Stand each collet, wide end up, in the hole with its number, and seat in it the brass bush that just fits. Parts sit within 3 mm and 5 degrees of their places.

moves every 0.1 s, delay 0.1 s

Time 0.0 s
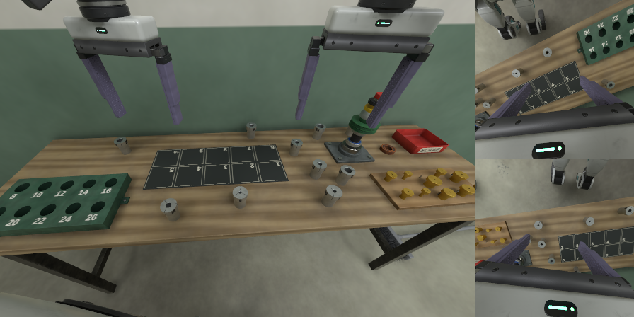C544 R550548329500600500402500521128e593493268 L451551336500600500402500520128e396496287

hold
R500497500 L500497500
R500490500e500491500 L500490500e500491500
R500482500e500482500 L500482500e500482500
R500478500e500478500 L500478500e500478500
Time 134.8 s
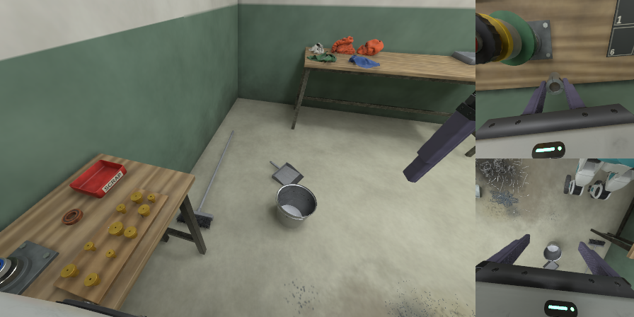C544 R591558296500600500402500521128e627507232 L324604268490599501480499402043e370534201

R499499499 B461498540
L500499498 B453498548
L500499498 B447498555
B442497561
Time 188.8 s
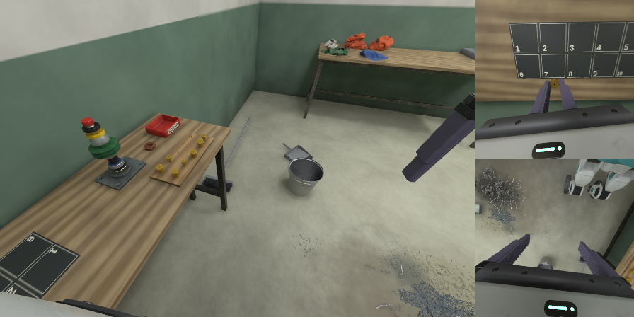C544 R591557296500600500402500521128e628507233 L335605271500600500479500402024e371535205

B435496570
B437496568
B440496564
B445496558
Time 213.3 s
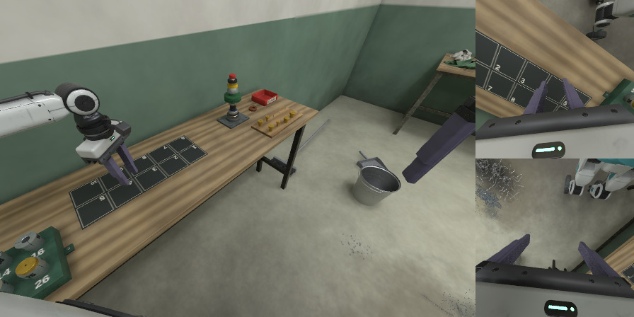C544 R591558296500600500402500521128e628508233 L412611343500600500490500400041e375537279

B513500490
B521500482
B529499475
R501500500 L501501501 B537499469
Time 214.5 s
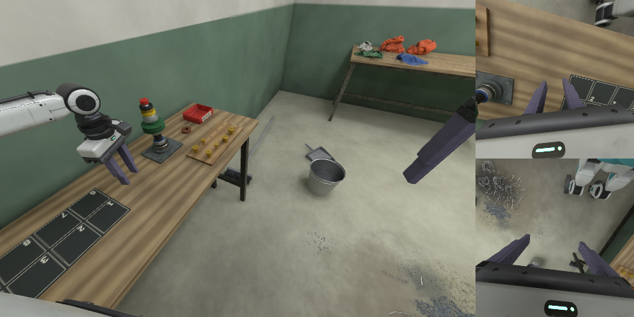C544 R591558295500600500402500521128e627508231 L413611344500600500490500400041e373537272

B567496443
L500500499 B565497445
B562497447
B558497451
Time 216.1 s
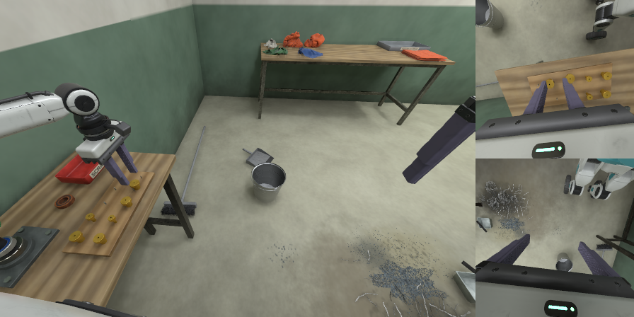C544 R591558296500600500402500521128e628508233 L412611343500600500490500400041e375537278

hold
L499500501
L496500506
L493502510
L490507513500499500500
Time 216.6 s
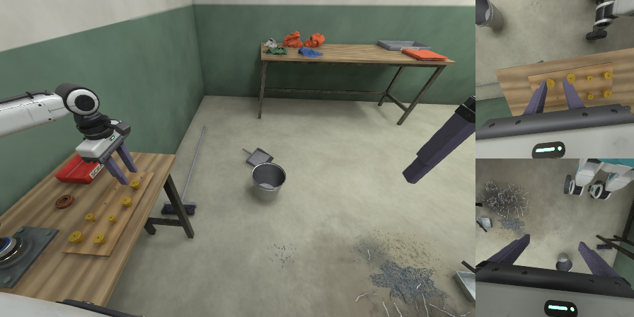C544 R591558296500600500402500521128e628508233 L411611345500600500490500400041e375537280

L490511513
L494513508
L497512502
L499507500
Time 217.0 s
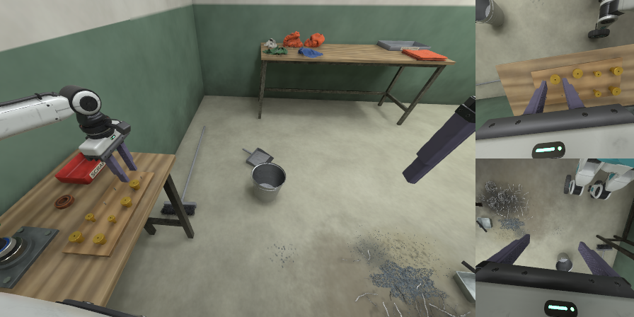C544 R591558296500600500402500521128e628508233 L408616349500600500491500400041e377539282

hold
hold
L500500500
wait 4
L500507500
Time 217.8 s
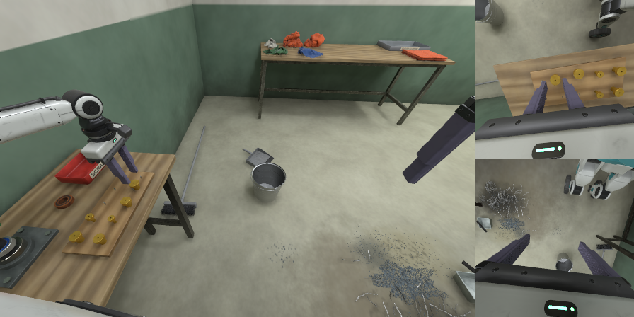C544 R591558296500600500402500521128e628508233 L408617349500600500491500400041e377539282

L499514500
L499516500
L500515500
L500514500
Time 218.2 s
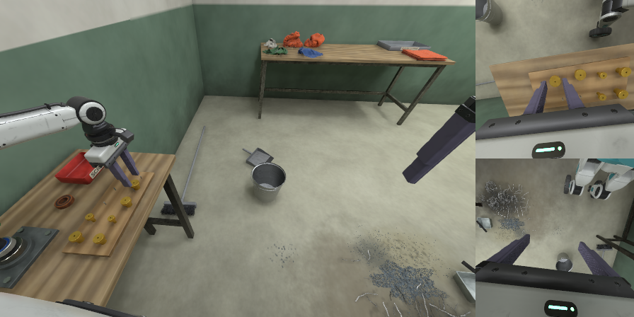C544 R591558296500600500402500521128e629508233 L407623349500600500491500400041e377541282

L500512500
L500507500
hold
hold
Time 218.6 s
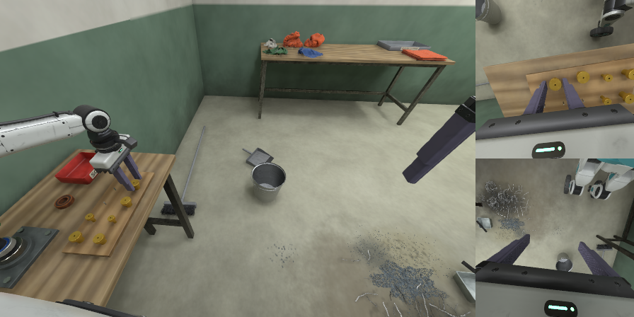C544 R591558296500600500402500521128e628508233 L407627349500600500491500400041e378542283

L500499500500500500460
hold
hold
hold
hold
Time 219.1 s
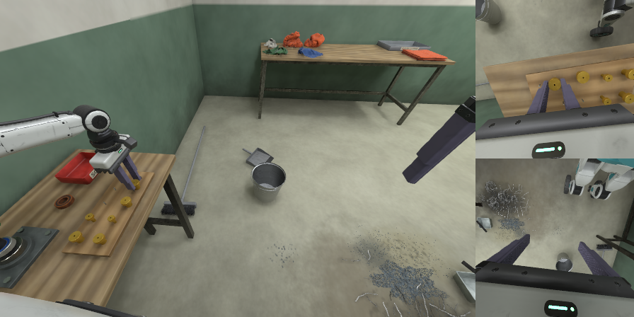C544 R591558296500600500402500521128e628508233 L407627349500600500491500400031e378542282

hold
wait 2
L500489500
L500476500
L499464497
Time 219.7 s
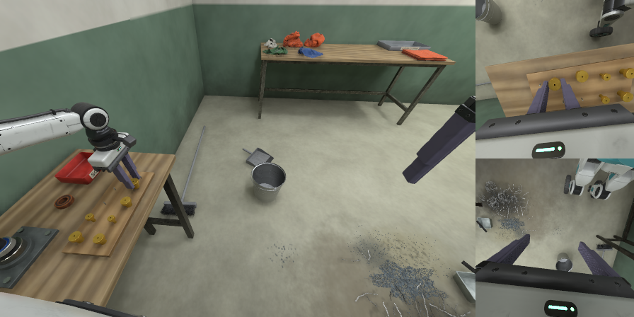C544 R591558296500600500402500521128e629508233 L407620349500600500491500400031e377540282

L497457490
L491463477
L485475464
L481487455
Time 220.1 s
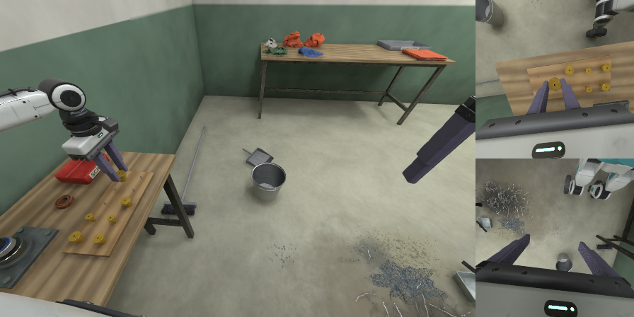C544 R591558296500600500402500521128e628508233 L403606339500600501491501400031e371537271

L479495452
L479500450
L479501450e488499448
Re500500500 L479500450e493502447
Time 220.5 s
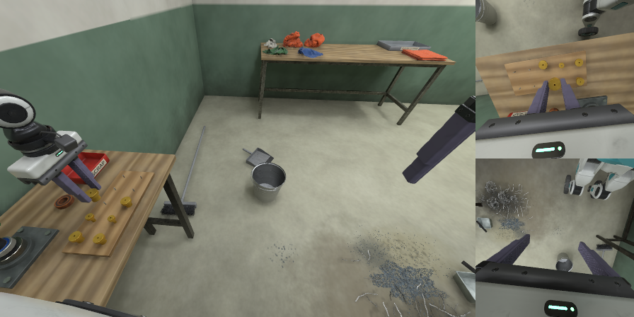C544 R591558296500600500402500521128e628508233 L394605318500600501491501400031e364536248

L480499450e497503446
L480500452e502501447
L481500455e506501450
L486500466
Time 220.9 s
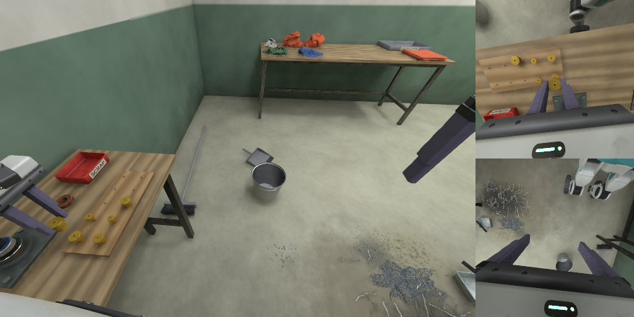C544 R591558296500600500402500521128e629508233 L385605294500600501491501400031e364537224

L491500478
L495500489
hold
hold
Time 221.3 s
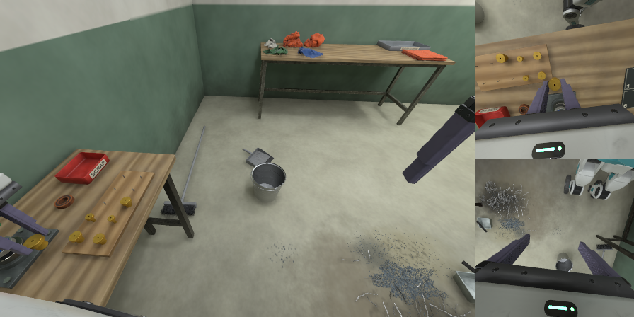C544 R591558296500600500402500521128e629508233 L383605290500600500491500400031e366537217

hold
B498500501
B494500502
B489500505
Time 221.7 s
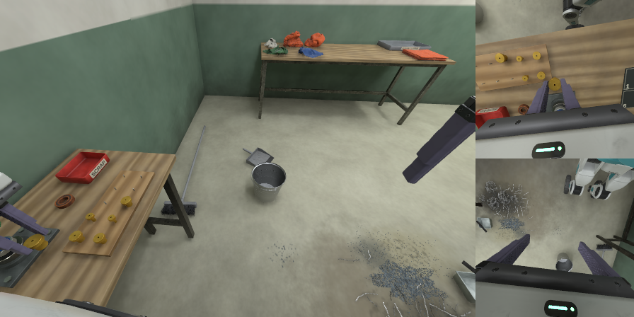C544 R591558295500600500402500521128e628508232 L383605290500600500491500400031e366537217

B483500507
B476500510
B470500512
B465499514
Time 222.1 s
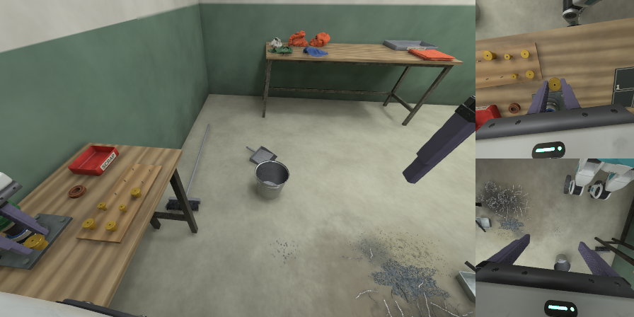C544 R591558295500600500402500521128e628508232 L383605290500600500491500400031e366537217

B460499516
B456499518
B451499520
B447499522
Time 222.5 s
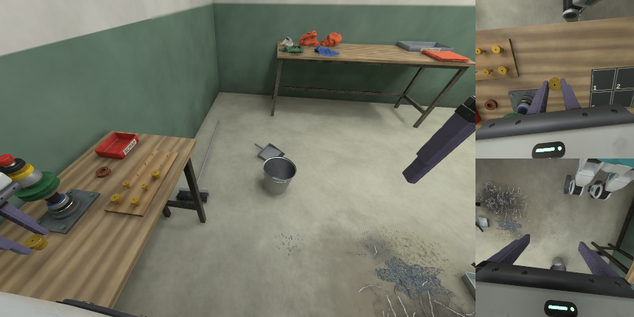C544 R591558295500600500402500521128e628508232 L383605290500600500491500400031e366537217

L500499499 B443499524
R500500500 B440499525
B437499526
B434498527
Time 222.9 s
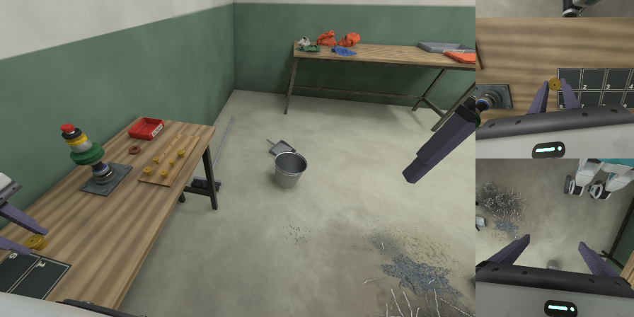C544 R591558296500600500402500521128e628508233 L383605290500600500491500400031e366537217

B432498528
B430498529
B429498529
B429498529
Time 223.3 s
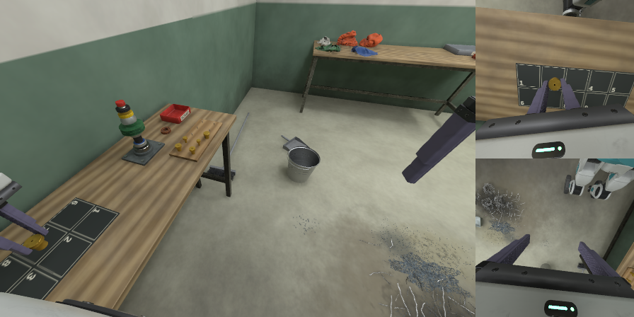C544 R591558296500600500402500521128e629508233 L383605290500600500491500400031e366537217

B429498529
R500500500 B429498529
B430498529
B432498529
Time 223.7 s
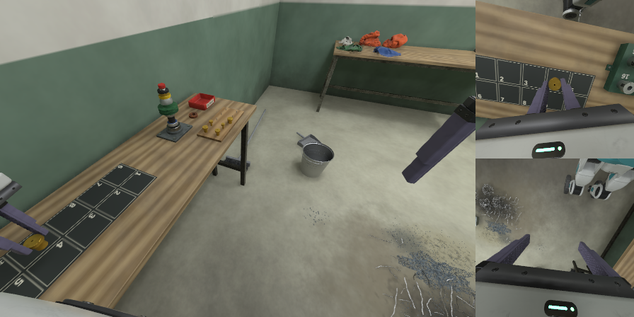C544 R591558296500600500402500521128e629508233 L383605290500600500491500400031e366537217

B434498528
B436499526
B439499525
B442499524
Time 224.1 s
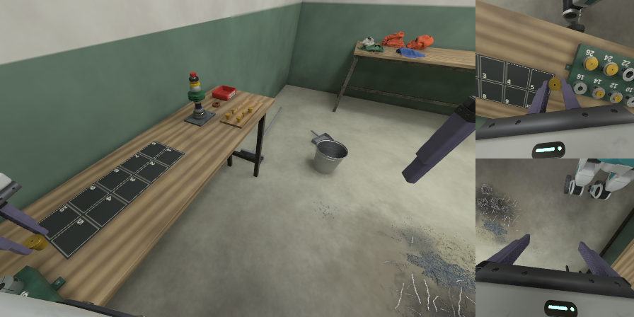C544 R591558296500600500402500521128e629508233 L383605290500600500491500400031e366537217

B446499522
B450499520
B455499519
R501500500 B460499517
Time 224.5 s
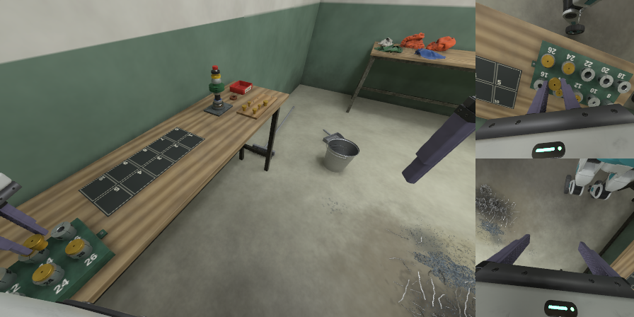C544 R591558296500600500402500521128e629508234 L383605290500600500491500400031e367537220

B465500514
B470500512
B475500510
B481500508
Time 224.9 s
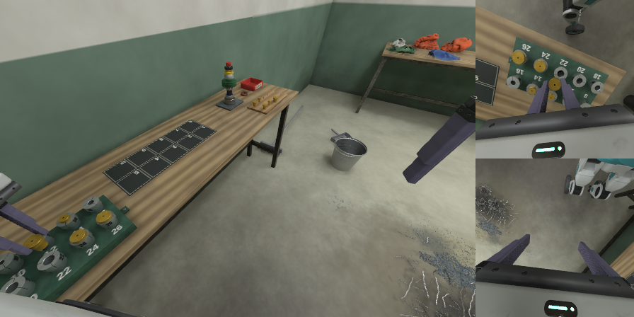C544 R591558296500600500402500521128e629508233 L383605290500600500491500400031e366537217

B487500506
B493500503
hold
hold
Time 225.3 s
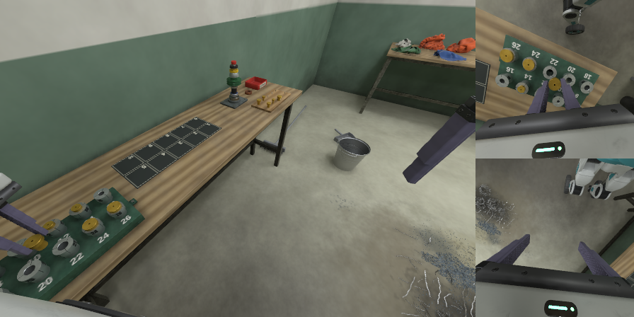C544 R591558296500600500402500521128e629508233 L383605290500600500491500400031e366537217

hold
hold
hold
hold
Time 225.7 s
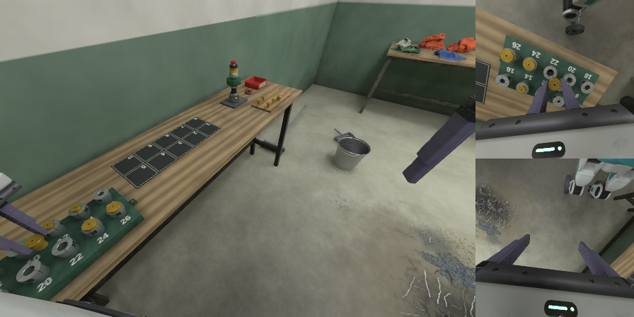C544 R591558296500600500402500521128e629508233 L383605290500600500491500400031e366537217

hold
L507503503
L513507506
L512509506
L508509505
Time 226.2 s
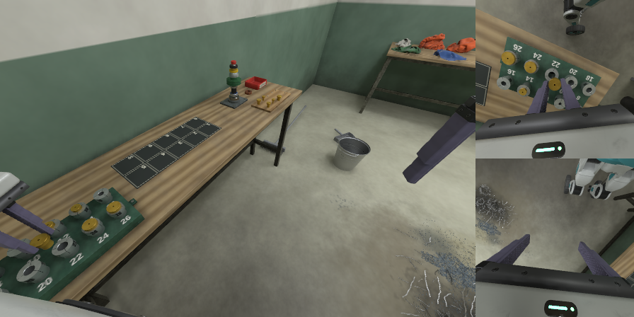C544 R591558295500600500402500521128e628508233 L387608292500600500491500400031e365536220

L504508502
L501508500
L500508500
L500508500
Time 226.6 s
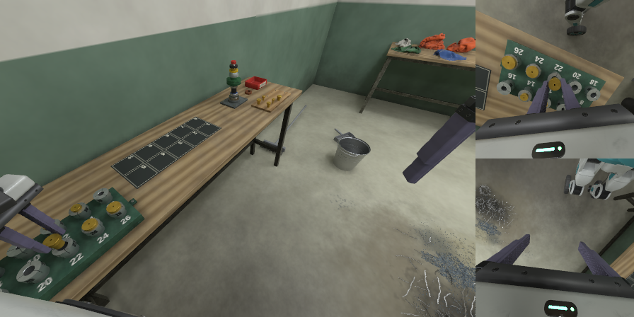C544 R591558296500600500402500521128e629508233 L388612293500600500491500400031e365536222

L500510500
L500513500
L500512500
L500508500
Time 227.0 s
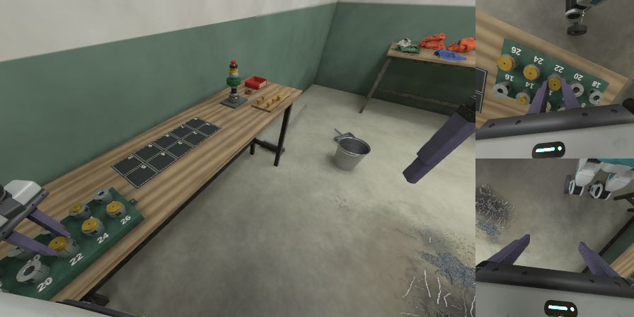C544 R591558296500600500402500521128e629508233 L388617293500600500491500400031e365536223

L500504500
hold
hold
L500500500500500500511
hold
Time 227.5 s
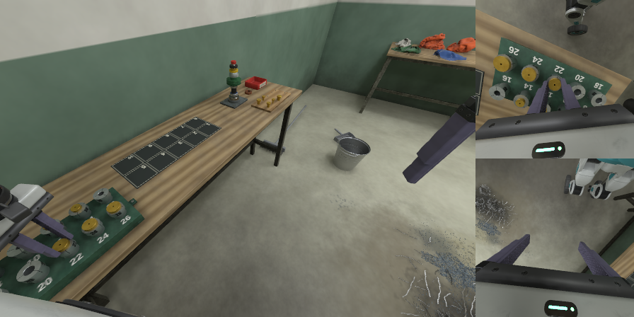C544 R591558296500600500402500521128e629508233 L388618293500600500491500400031e365535223

hold
hold
L500499500
L500493500e500504497
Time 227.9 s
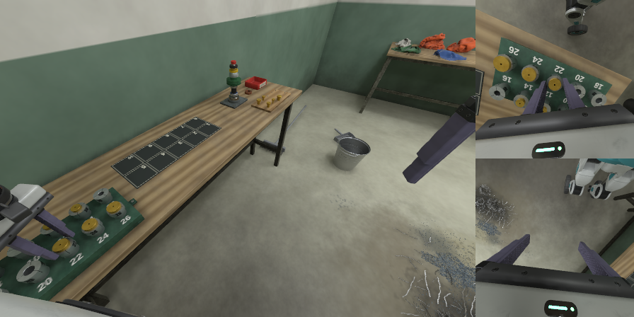C544 R591558296500600500402500521128e628508233 L388618293500600500491500400042e365535223

L501487502
L504487512
L506490523
L508494535
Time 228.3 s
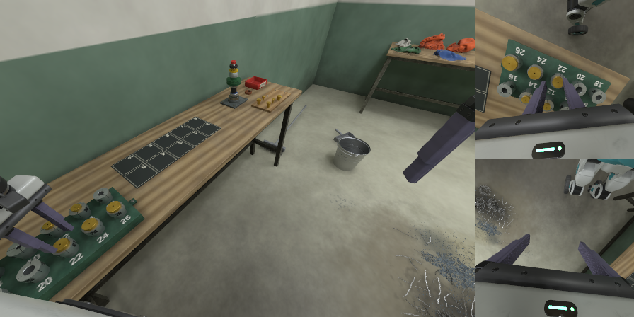C544 R591558296500600500402500521128e628508233 L389613298500600500491500400042e364536228

L511498544
L512500547
L511500547
L511500548
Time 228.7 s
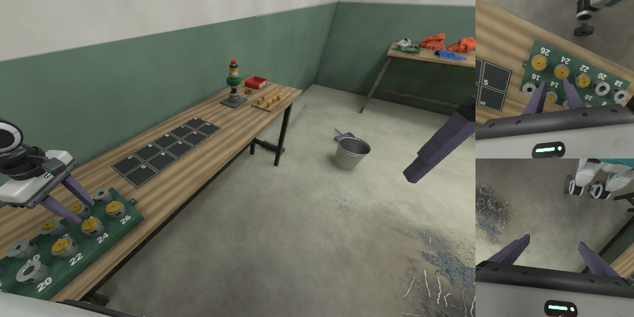C544 R591558296500600500402500521128e628508233 L394612318500600499491499400042e364536250

L512500548
L512500547
L511500547e517498543
L511500548e520497543
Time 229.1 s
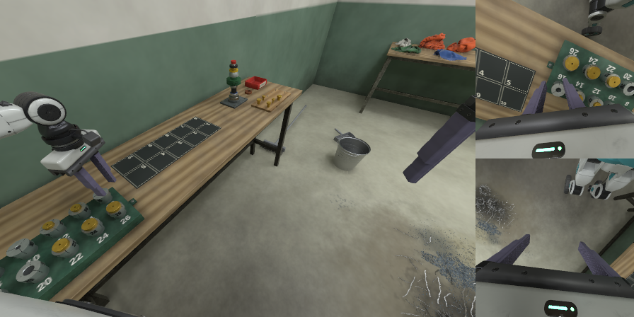C544 R591558296500600500402500521128e629508233 L399613339500600499491499400042e371538271

L511500548e522498541
L510500545
L509499541
L507500530
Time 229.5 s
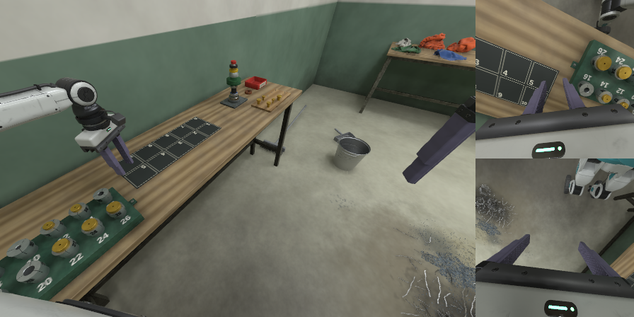C544 R591558296500600500402500521128e628508233 L404612359500600499491499400042e382537288

L505500520
L502500510
hold
hold
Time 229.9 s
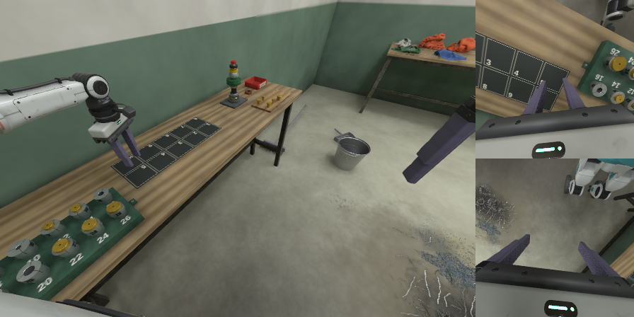C544 R591558296500600500402500521128e628508233 L405612365500600500491500400042e386537293

hold
hold
hold
B504500498
B511500494
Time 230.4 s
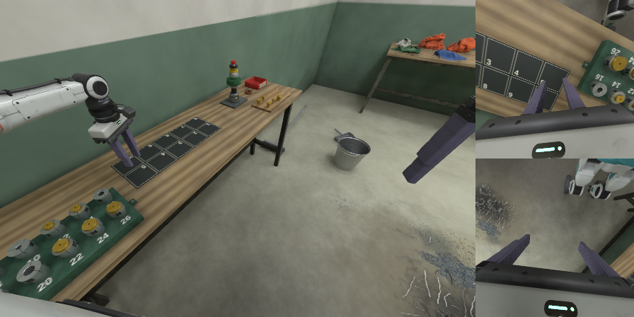C544 R591558296500600500402500521128e629508233 L405612365500600500491500400042e386537293

B520500489
B528500484
B535499480
B542499477
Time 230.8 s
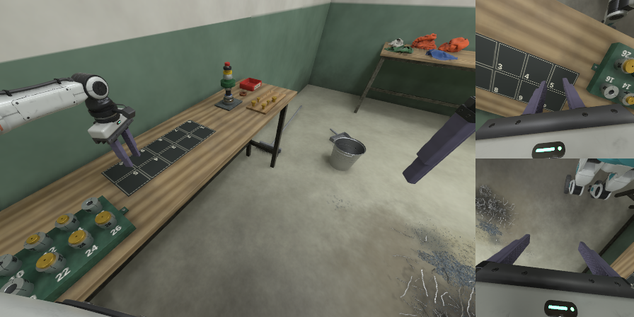C544 R591558296500600500402500521128e629508233 L405612365500600500491500400042e386538293

B548499473
L501501501 B554498470
B558498467
R501501500 B562498465
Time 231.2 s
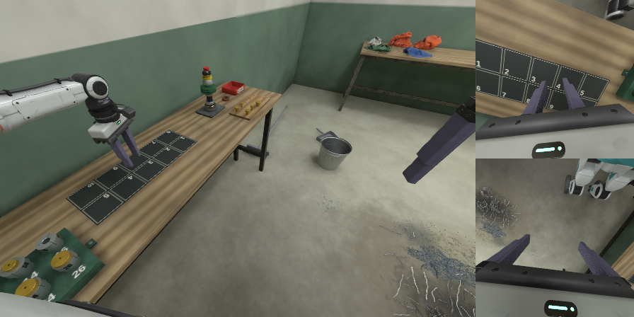C544 R591558296500600500402500521128e629508233 L406612365500600500491500400042e386538293

B565498463
B568498462
R501500500 B569498461
B569497461
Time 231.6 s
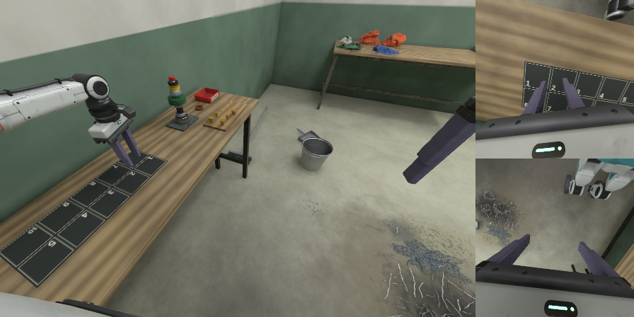C544 R591558295500600500402500521128e630508234 L406612365500600500491500400042e388538298

B567497462
B566498463
B563498464
B560498466
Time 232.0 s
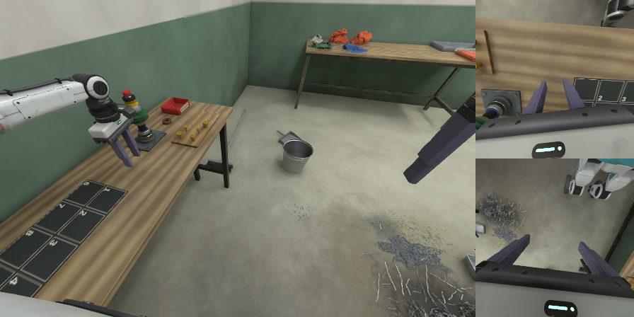C544 R591558295500600500402500521128e630508234 L405612365500600500491500400042e388538298

B556498469
B550499472
B544499475
B537499479
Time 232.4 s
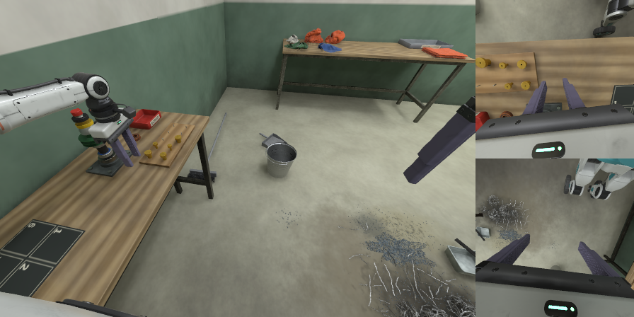C544 R591558295500600500402500521128e629508233 L405612365500600500491500400042e387537296

B530499483
R499500500 L499499499 B523500487
B515500491
B507500496
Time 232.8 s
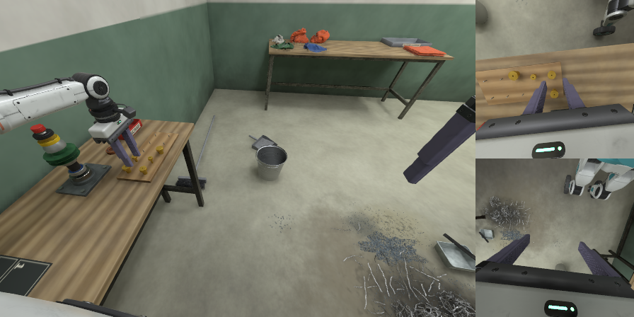C544 R591558295500600500402500521128e628508232 L405612365500600500491500400042e386537292

hold
hold
hold
hold
